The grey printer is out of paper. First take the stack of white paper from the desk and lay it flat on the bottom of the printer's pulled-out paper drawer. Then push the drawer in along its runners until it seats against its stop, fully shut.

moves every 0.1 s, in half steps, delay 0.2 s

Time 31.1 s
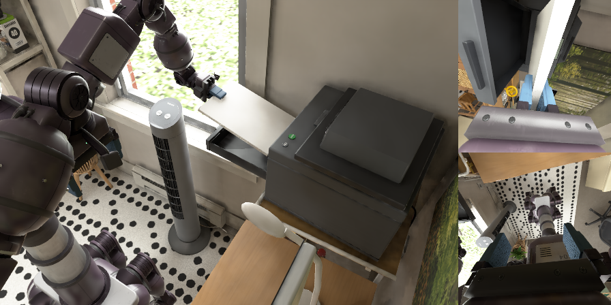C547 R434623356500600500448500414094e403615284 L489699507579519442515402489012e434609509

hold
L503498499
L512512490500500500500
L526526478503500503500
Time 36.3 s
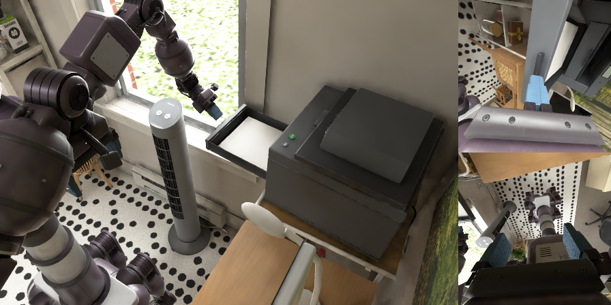C547 R434623356500600500448500414094e403615284 L484725509567556451545417467000e432615513

hold
hold
L512502492
L526504482
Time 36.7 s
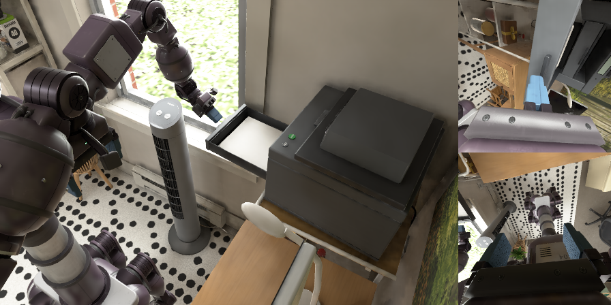C547 R434623356500600500448500414094e403615284 L484728509570550449540414470000e432622515

L535502475
L541500471
L554500460
L565500452
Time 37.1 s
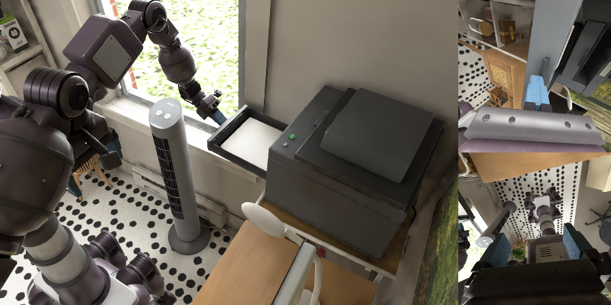C547 R434623356500600500448500414094e403615284 L489728506570550449541414470000e433622516

L577500444
L585500438
L589498433
L589498433
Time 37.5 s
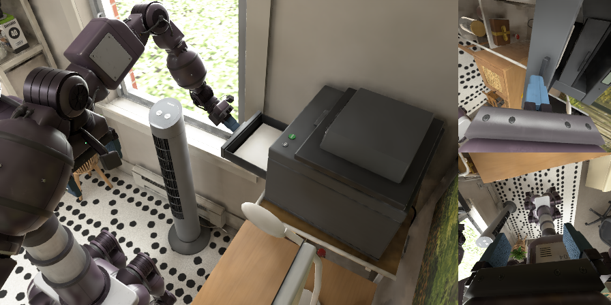C547 R433623356501600500448500414094e403615284 L503728495570551449540414470000e434626516

L589498433
L589500433
L589500435
L585500438
